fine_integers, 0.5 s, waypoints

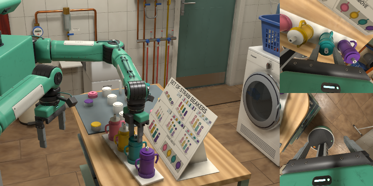R 361 -269 270, 0 0 -100, -21 -98 0, 110. L 610 -19 130, 0 0 -100, 71 -71 0, 43. Base. Camera 736 -1224 873, -8 91 -41, 99 10 2
36060,-26904,26989,31219,-3255,48,11000,61013,-1872,12959,28993,12031,14,4277,0,0,0

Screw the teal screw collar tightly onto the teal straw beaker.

36162,-26915,26941,31207,-3252,19,11000,61028,-1809,11243,30997,4392,165,3284,1,-3,0
